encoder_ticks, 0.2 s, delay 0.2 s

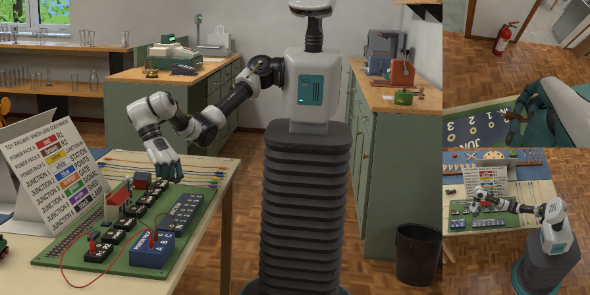R joints 49 33 76 60 -104 -41, 557 -375 912, -13 5 -99, 66 75 -4, 1, tips 18 35 106, 20 56 108, 6 45 63, -10 42 56, -22 41 51. Torso joints 293. Base. Camera 1947 34 1416, -95 -18 -26, -19 98 2
2601,2419,2910,2733,863,1577,1,18,35,106,20,56,108,6,45,63,-10,42,56,-22,41,51,293,0,0,2048

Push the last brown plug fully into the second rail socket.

2691,2365,2936,2542,893,1522,0,19,43,102,21,47,103,6,45,63,-10,43,56,-21,41,52,293,0,0,2048
